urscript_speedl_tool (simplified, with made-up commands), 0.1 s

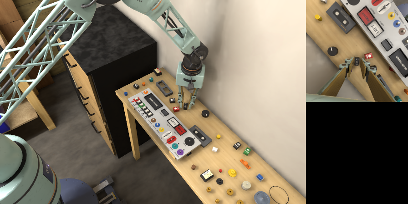R 150 914 731, -1 100 0, -98 0 21, 29. Base. Camera 947, -2 78 63, 100 2 0

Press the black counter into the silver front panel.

speedl(in_tool([0.001, 0.001, 0.005, 0.00, 0.00, 0.00]), a=5)
rq_move(213)
set_base([0.000, 0.000, 0.00])
